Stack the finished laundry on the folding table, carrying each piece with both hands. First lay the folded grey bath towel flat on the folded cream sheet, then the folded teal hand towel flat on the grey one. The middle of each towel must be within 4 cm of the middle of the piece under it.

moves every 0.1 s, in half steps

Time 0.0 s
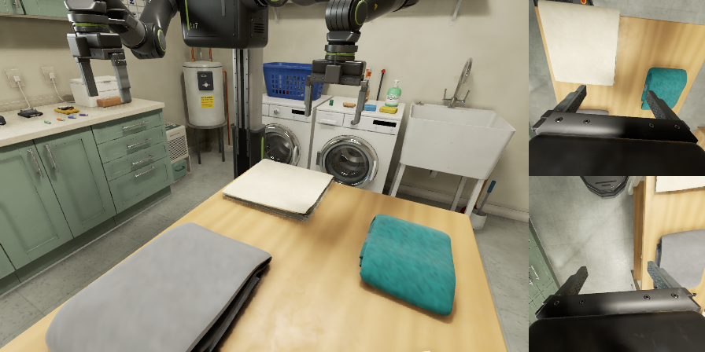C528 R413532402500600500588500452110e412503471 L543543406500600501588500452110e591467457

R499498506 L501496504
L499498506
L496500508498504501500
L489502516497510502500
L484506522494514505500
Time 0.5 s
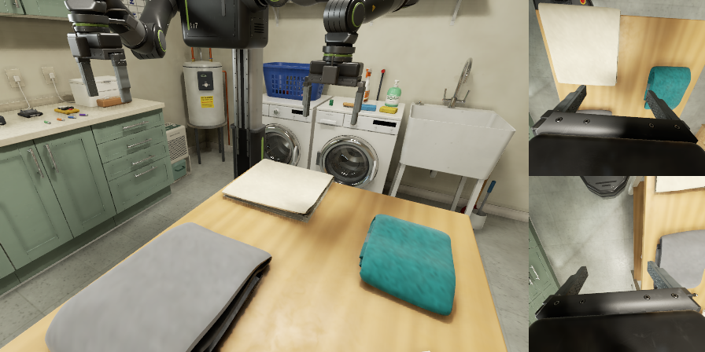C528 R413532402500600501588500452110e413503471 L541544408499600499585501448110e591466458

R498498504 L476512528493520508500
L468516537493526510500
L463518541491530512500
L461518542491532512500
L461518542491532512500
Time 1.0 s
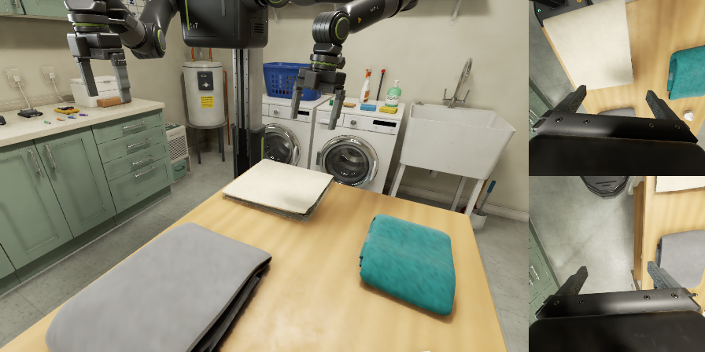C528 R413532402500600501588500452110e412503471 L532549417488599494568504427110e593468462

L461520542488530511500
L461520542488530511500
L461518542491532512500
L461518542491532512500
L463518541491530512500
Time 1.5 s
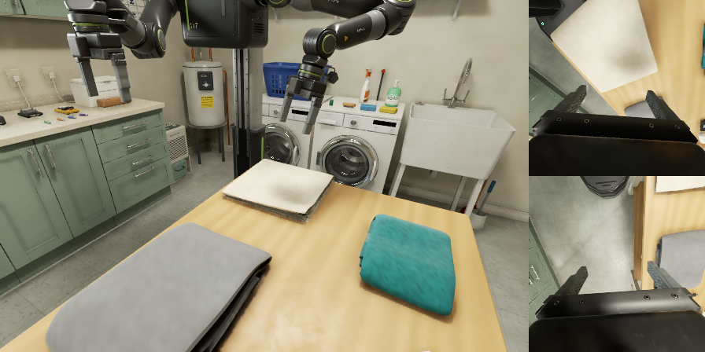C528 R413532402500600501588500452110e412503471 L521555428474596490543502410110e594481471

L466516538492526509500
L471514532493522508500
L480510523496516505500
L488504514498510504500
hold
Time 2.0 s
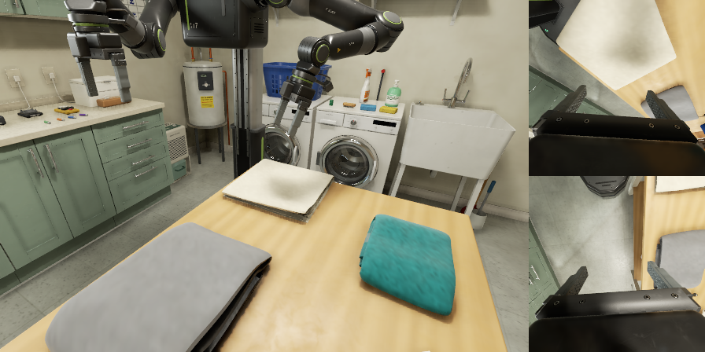C528 R413532402500600501588500452110e412503471 L516558434467594490528500404110e593493480

L498500504
hold
hold
hold
hold
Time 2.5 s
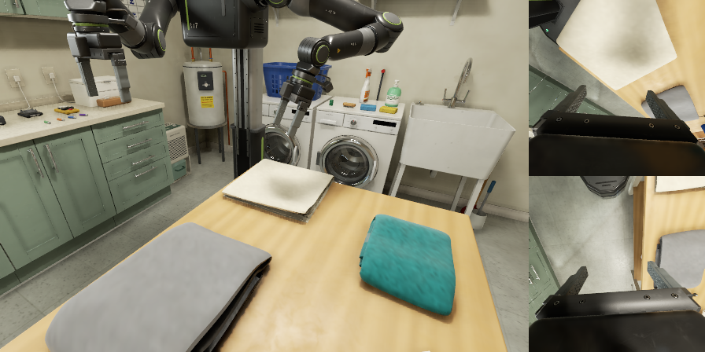C528 R413532402500600501588500452110e412503471 L516559434467594491528500404110e593493480

hold
L499496506
hold
hold
hold
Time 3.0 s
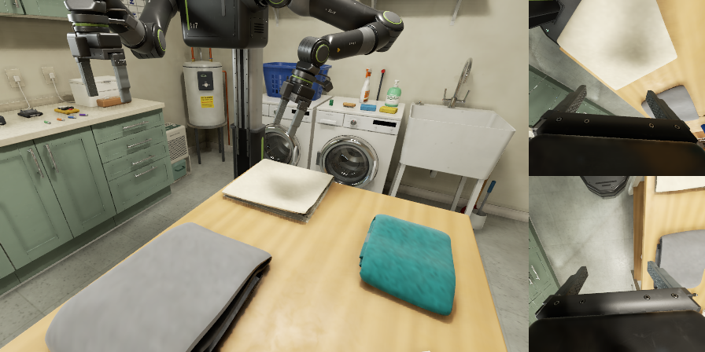C528 R413532402500600501588500452110e412503471 L516558434467594491528500404110e593493480

R501502504 L500502503
R500512503e499508498 L500512503e499516498
R498526504e498524497 L498524504e499528496
R498536504e498534497 L498536504e500540497
R498546504e499540498 L500546503e495554504
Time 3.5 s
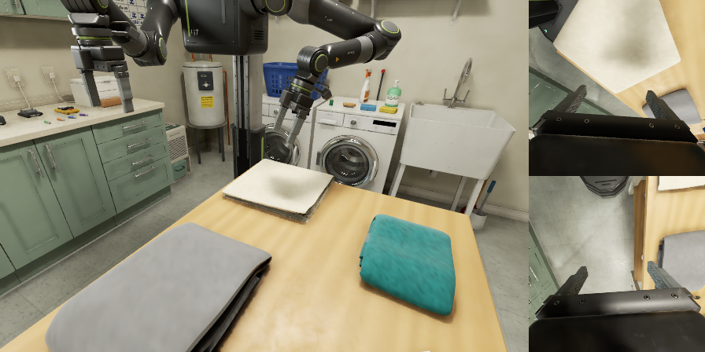C528 R413539402500600501588500452110e412508471 L516565434467594491528500404110e593499480

R498548504e500540500 L500548503e495560506
R501542504e499536498 L500542503e497550502
R501538504e500534497 L500538503e499544498
R500538503e499536498 L500538503e499542498
R498538504e498536497 L500538503e499544498
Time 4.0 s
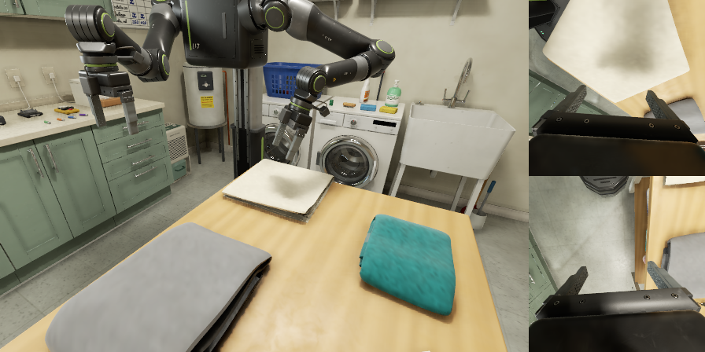C528 R413552402500600501588500452110e413520471 L516578434467594491528500404110e592512482

R498538504e498536497 L498538504e499542498
R498540504e499538498 L498540504e499544498
R500540503e499538498 L500540503e499544498
R500538503e499536498 L500538503e499542496
R501538504e499536498 L500538503e499542496
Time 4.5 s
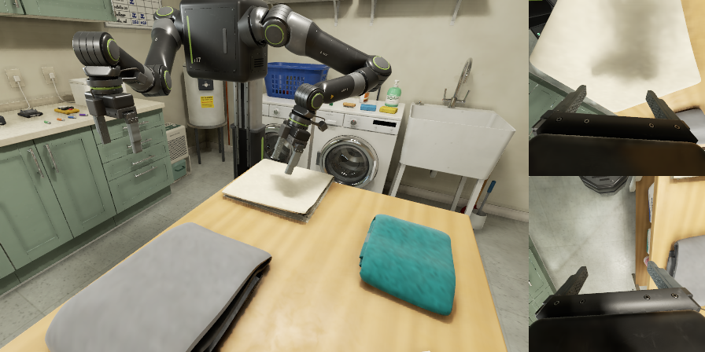C528 R413563402500600501588500452110e413531471 L516589434467594491528500404110e592523482

R499538506e499536498 L500536503e499540496
R498530504e498532497 L500530503e501530492
R500518503e498522494 L500518503e505514486
hold
R498498504
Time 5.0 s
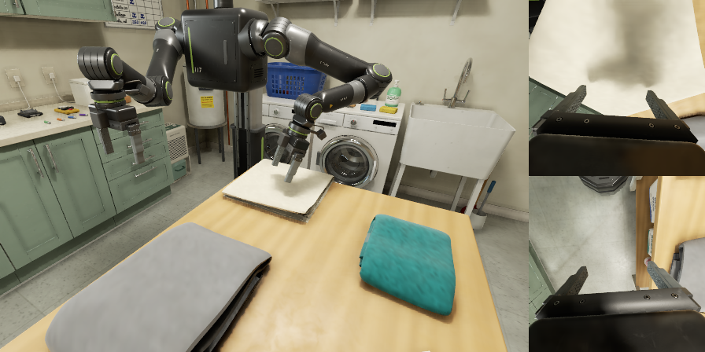C528 R413569402500600501588500452110e412539471 L516595434467594491528500404110e593529480

hold
hold
hold
L498500501
L498504501
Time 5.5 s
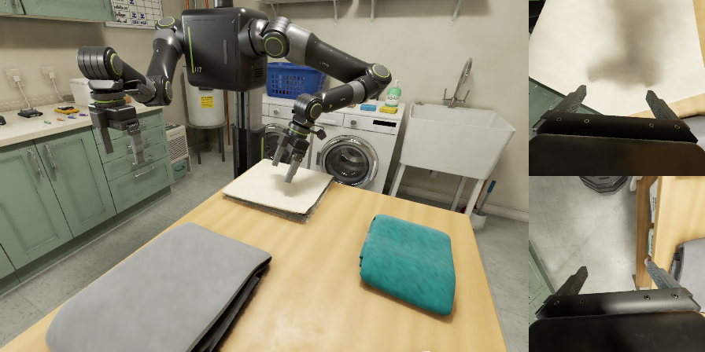C528 R413569402500600501588500452110e412539471 L516595434467594491528500404110e593529480

L498508501
L498510501
L498510501
L498510501499502498500
L498510501
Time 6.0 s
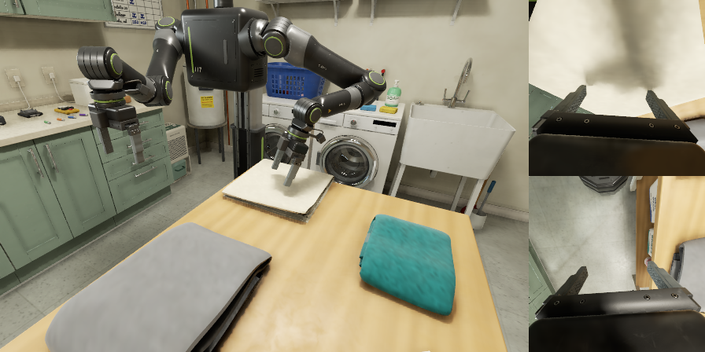C528 R413569402500600501588500452110e412539471 L515598434467594491527500404110e591535483

L498510501
L498510501
L500498503
hold
hold
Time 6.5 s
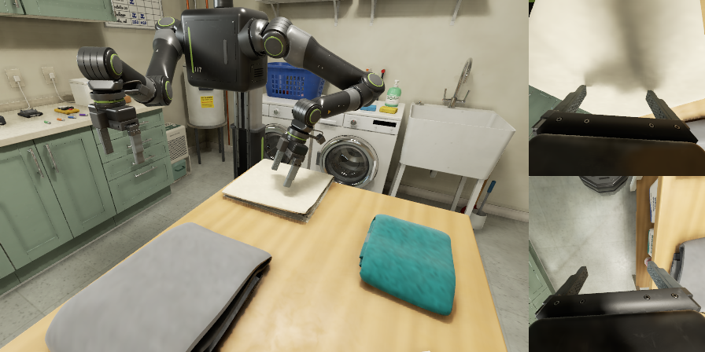C528 R413569402500600501588500452110e412539471 L515599434467594491527500404110e590536483

hold
hold
hold
L500500503
L500506500
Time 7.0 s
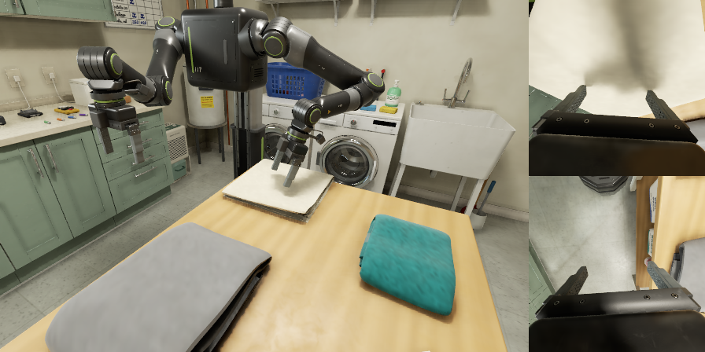C528 R413569402500600501588500452110e412539471 L515599434467594491527500404110e590536483

L500512500
L502516499
L498516494
L490516487500498500500
L478514474498498501500
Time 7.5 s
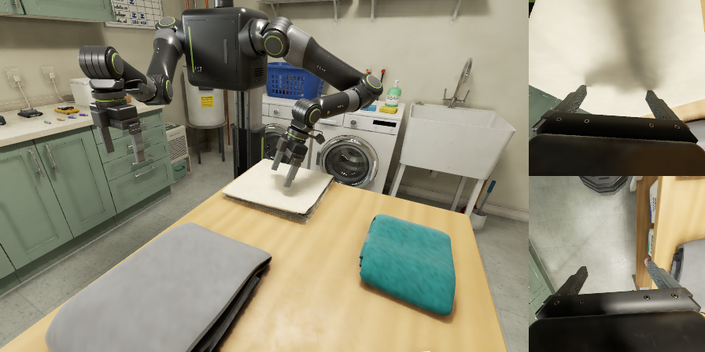C528 R413568403500600500588500452110e412539471 L515599433468594491528500404109e589538483

L463514458
L450514447
L446514445498500501500
L447514447
L450514450
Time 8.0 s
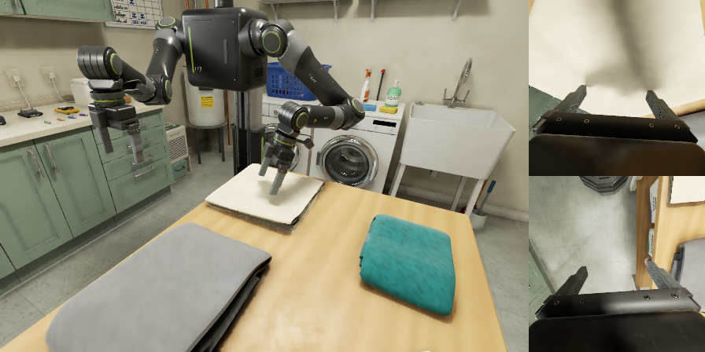C528 R412569402500600500588500452110e412538471 L503599421468594491527500404110e575556476

L450514450
L449514449
L449516449
L448516451
L456516458498500501500
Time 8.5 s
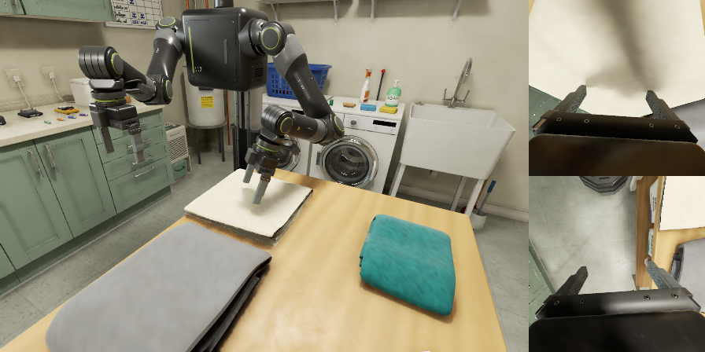C528 R413569402500600500588500452110e412538471 L493599410468594491527500404110e557568466

L466516468
L477516480
L487516490498500504500
hold
hold
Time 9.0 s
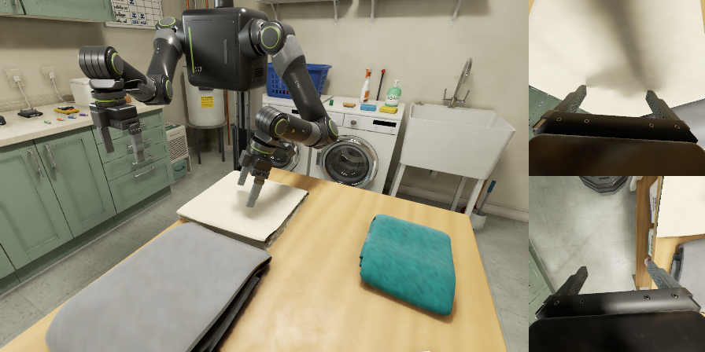C528 R413569402500600500588500452110e412539471 L489599407467594491527500404110e551570463

hold
R498498497499500498500 L494508495
R500496493496502495478 L494500495
R502492483491502492500 L495482494
R505486476486504488500 L497462492498498501500
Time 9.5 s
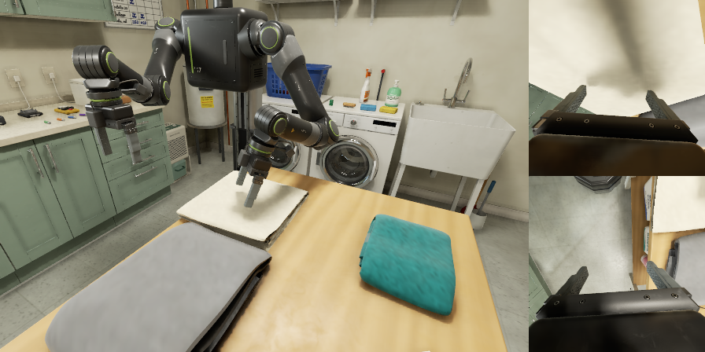C528 R413568399504600496587494451101e411538470 L488597405467594491527500404110e552570462

R509478473481506482500 L494452479497494502500
R513476465477506477500 L489454458497490502500
R513476458475506477500 L478466431498484504500
R508476454475506477500 L467478407496480505500
R508476454475506477500 L462484396495480506500
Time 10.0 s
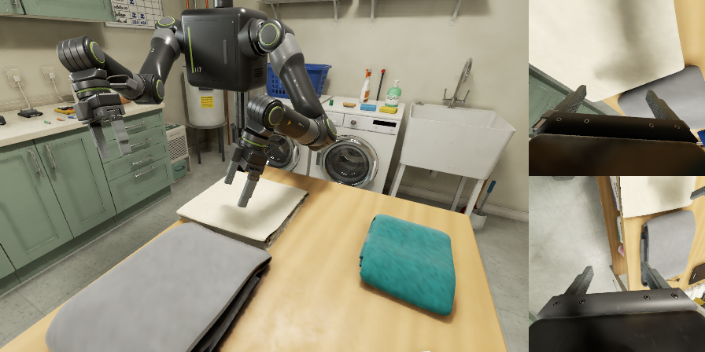C528 R416562387523594474580466450088e406537470 L482587387465592484540499408110e546565449

R508474454475508477500 L463484395495480506500
R510472457476508475500 L464482397495478506500
R510472457475506477500 L466482398494478505500
R510472457475506477500 L466484398494478505500
R509472458475506477500 L466484395495478506500
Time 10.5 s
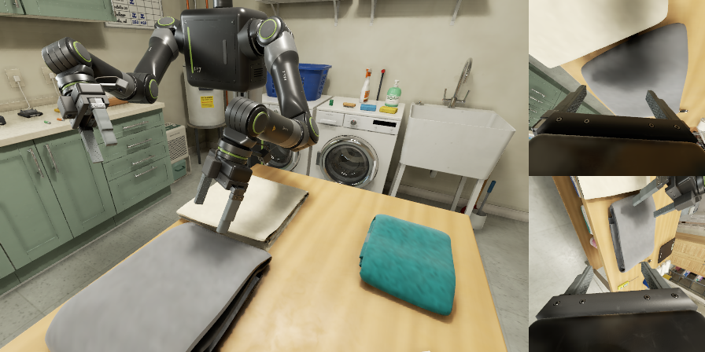C528 R419554373541578452566439457088e401536469 L472584357464590474557499418110e528560433

R509472458475508477500 L467484397495478506500
R509472458475508477500 L466484403494478505500
R509470458473506475500 L470484410495480504500
R507468460473506475500 L472488421495482504500
R505470461476508475500 L480502437495486504500
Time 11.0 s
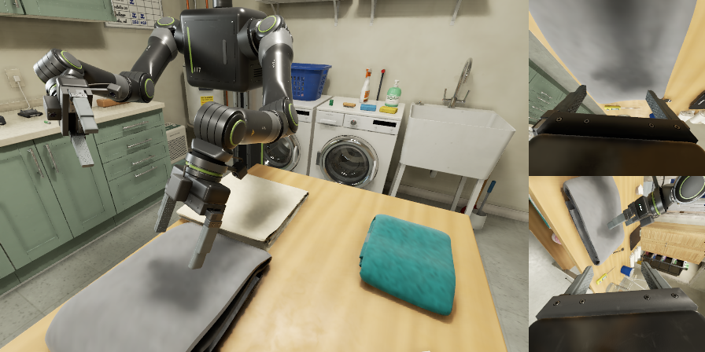C528 R421547360552553433547417470088e399535469 L464581332465587465571500430110e511547420

R507470462477508477500 L486516458497490502500
R506472468478506481500 L493528478
R503478478482504486500 L497534492497498500500
R502486489490504490500 L500530503
R500490497495502494500 L499518506
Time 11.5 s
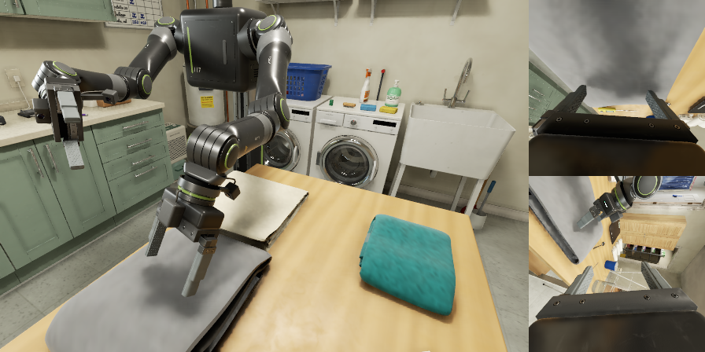C528 R422542352555535424533408481088e398532468 L462589327466586463574500432110e505543417

hold
L501500504
R500498507
hold
hold
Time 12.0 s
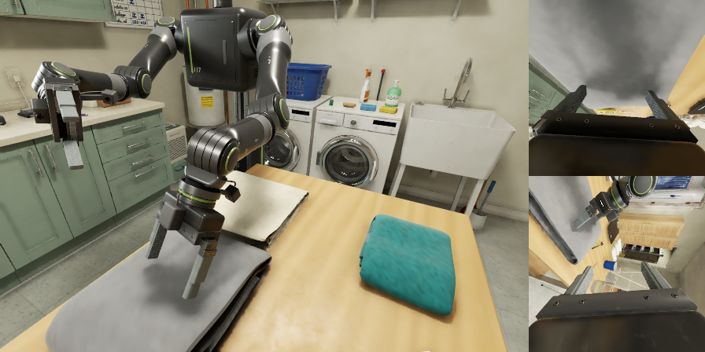C528 R422542352555534424533407482088e398531467 L462590327466586463574500432110e505543417

L499496506
R502496509
R502494513
R501496514
hold
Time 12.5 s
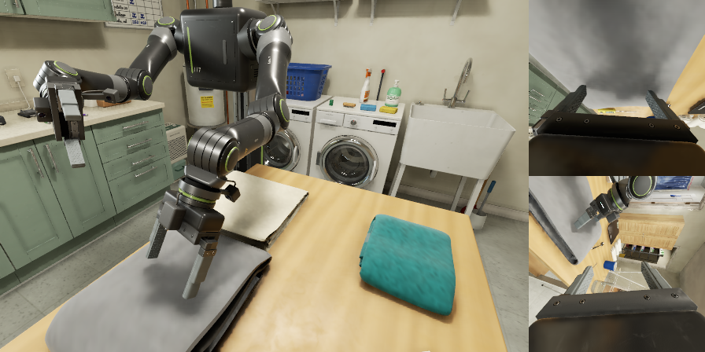C528 R422541353555534424533407482088e398533468 L462589327466586463574500432110e505543417

hold
hold
L499500506
L499506506
L500512507
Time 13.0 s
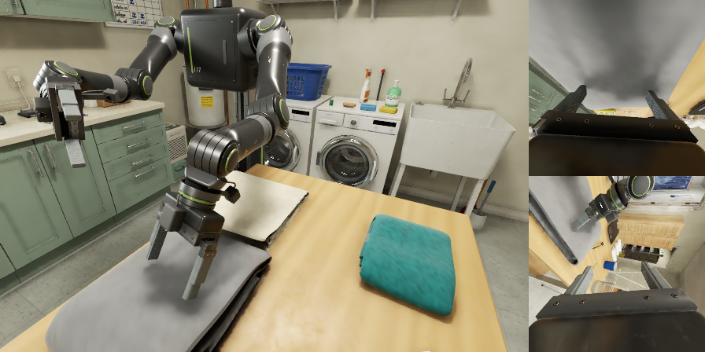C528 R422541353555534424533407482088e398533468 L462590327466586463574500432110e505543418

L502514509
L498520511
L494524515503500498500
L481528524
L463528533
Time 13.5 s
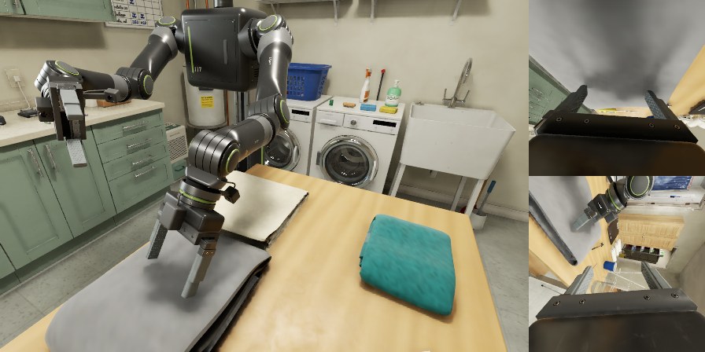C528 R423541353555534424533407482088e398533468 L461590328465585462574500433107e505544418

L449530541503502498500
L440530543503504498500
L445530537
L459528529
L476528521
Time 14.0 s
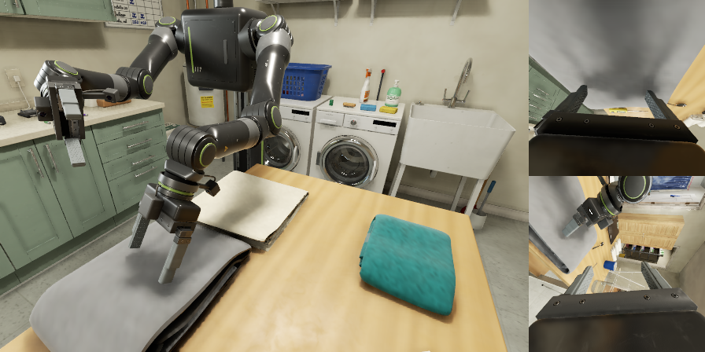C528 R422541354555534424533407482088e398533468 L450590334465585462573500432107e500549422

R503498500 L489528516
hold
L492528513
hold
L492526513
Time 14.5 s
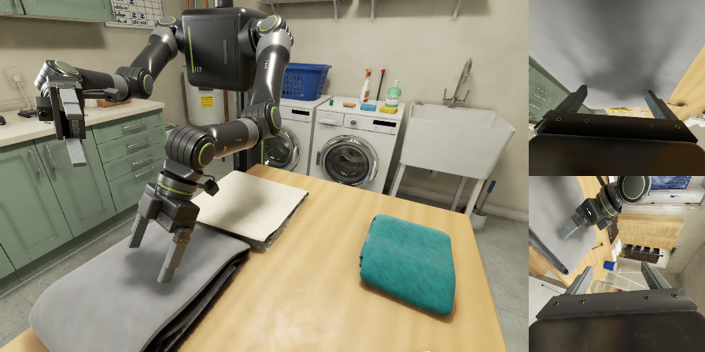C528 R423541353555534424533407482088e398532468 L450590334464585462573500432107e500549422

L492518513
L495504514
L497484512
L506464508506496501460
R502494509498500501500 L518446501508490507460
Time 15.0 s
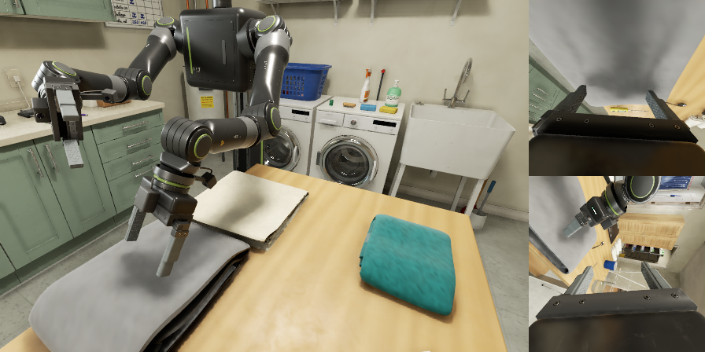C528 R422541353555534424533407482088e398533468 L450586335465587464574502433110e500549422

R504496509 L530448497511486512460
L538456491515480514500
L538462487518476517500
L536464488519476518460
L534462489519474518460
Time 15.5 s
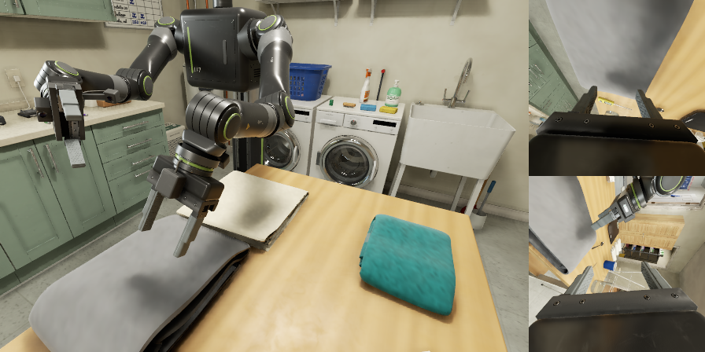C528 R422541353555534424533407482088e398533468 L461575331459586470585524452070e508542416

L537464489519474516460
R500496507 L539464488518474517460
L539464488519474518460
L539464488519474518460
L539462488519474518467
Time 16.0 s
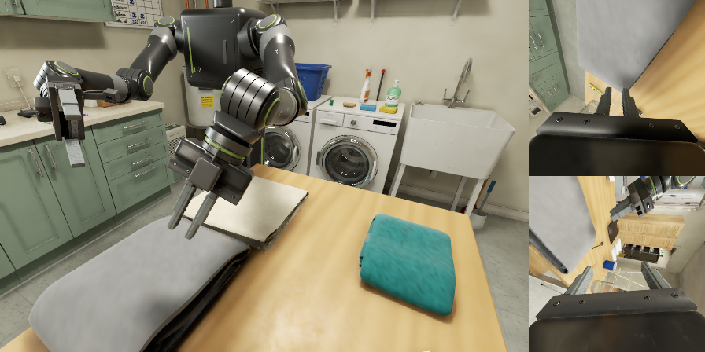C528 R422541353555534424533407482088e398533468 L471565327452584475587544481012e515533412

R500498507500498500500 L540464490519476518500
R500494507 L539462488519476518500
R500492507502496499500 L537464489518474517500
R502490509502494499500 L537462489518474517500
R502490509502494499500 L536466491518476517500
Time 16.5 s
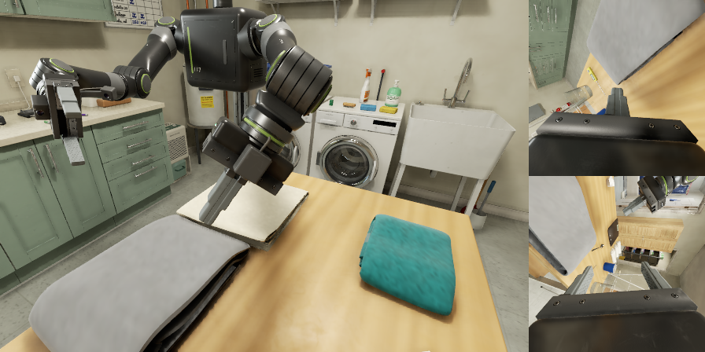C528 R423540353558535426533407482088e397531467 L482556322444579477579560511000e519522408

R502490509502494499500 L528470494515480514500
L522478499512486509500
L512484503506492505500
L505490506501496502500
hold
